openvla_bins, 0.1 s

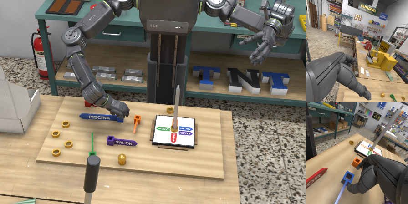R -147 55 1628, 0 55 83, 100 7 -4, 31, tips 13 9 104, 12 70 105, 5 36 62, -8 34 55, -18 33 50. L 325 -178 1260, -84 50 22, -18 -63 75, 81, tips 13 10 103, 18 -89 104, 3 -89 105, -11 -90 102, -24 -88 86. Base. Camera 1154, 3 -77 -64

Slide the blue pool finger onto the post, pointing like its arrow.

128 128 128 128 128 128 99 128 128 128 128 128 128 128 128 128 128 128 128 128 128 128 128 128 128 128 128 128 255 128 128 128 128 128 128 128 128 128 128 128 128 128 128 128 128 128 128
